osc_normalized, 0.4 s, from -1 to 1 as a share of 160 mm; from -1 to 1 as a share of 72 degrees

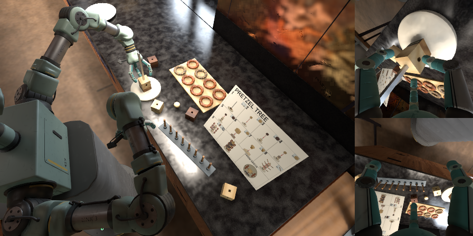R 381 -44 1193, 0 0 -100, 0 100 0, 142, tips 0 -82 147, 71 41 147, -71 41 147. L 483 443 1001, 13 -57 -81, -17 79 -58, 75, tips 0 28 146, 47 -27 146, -47 -27 147. Base. Camera 421 -373 1888, 17 47 -87, 95 -32 1

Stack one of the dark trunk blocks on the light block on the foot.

[0.000, 0.000, 0.000, 0.000, 0.000, 0.000, -1.00, 0.000, 0.000, 0.000, 0.000, 0.000, 0.000, 0.000, 0.000, 0.000, 0.007, 0.181, 0.208, -0.005, -0.014, 0.049, -0.06, 0.000, 0.000, 0.000, 0.000, 0.000, 0.000, 0.000, 0.000, 0.000, 0.000, 0.000, 0.000]
